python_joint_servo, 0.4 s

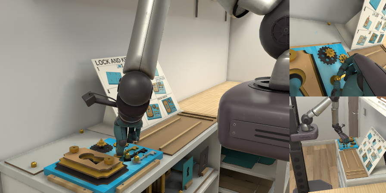R joints 6 54 25 124 65 -52 -10, 452 27 28, 8 7 -99, 64 -77 0, 2, tips 18 34 106, 18 59 108, 7 44 67, -10 42 60, -21 40 54. Torso joints 791. Base. Camera 7 582 346, 53 -82 -22, -84 -55 0
arm.servo_j([0.109, 0.945, 0.435, 2.170, 1.131, -0.916, -0.172])
arm.gripper.move(0.002)
arm.move_thumb(0.018, 0.034, 0.106)
arm.move_index(0.018, 0.059, 0.108)
arm.move_middle(0.007, 0.044, 0.067)
arm.move_ring(-0.010, 0.042, 0.060)
arm.move_little(-0.021, 0.040, 0.054)
torso.move(0.791)
base.move(0.000, 0.000, 0.000)

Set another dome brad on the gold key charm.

arm.servo_j([0.102, 0.967, 0.428, 2.158, 1.123, -0.923, -0.164])
arm.gripper.move(0.000)
arm.move_thumb(0.018, 0.035, 0.106)
arm.move_index(0.018, 0.058, 0.108)
